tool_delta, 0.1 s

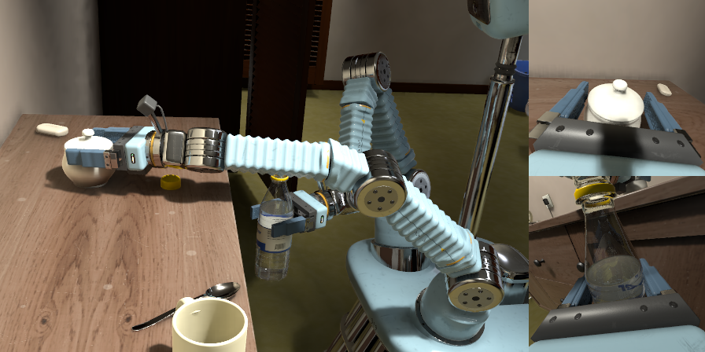R 47 639 1131, -85 2 -53, -53 0 85, 73. L -290 458 1046, -98 11 19, 19 0 98, 94. Camera 1398, 3 43 90, 100 -7 0

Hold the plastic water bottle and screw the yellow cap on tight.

R501500500500500500494 L501500486
